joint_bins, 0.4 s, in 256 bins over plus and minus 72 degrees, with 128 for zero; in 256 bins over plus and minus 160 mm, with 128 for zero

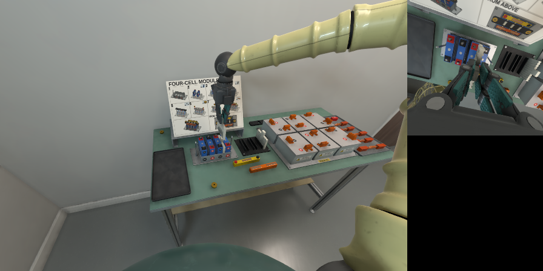R joints 139 37 43 108 -57 -69 45, 697 -191 238, 0 -1 -100, 7 -100 1, 12. Torso joints 619. Base. Camera 133 -13 627, 75 -12 -65, -16 -99 0

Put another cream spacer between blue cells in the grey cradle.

124 123 128 130 126 134 134 0 128 128 128 128
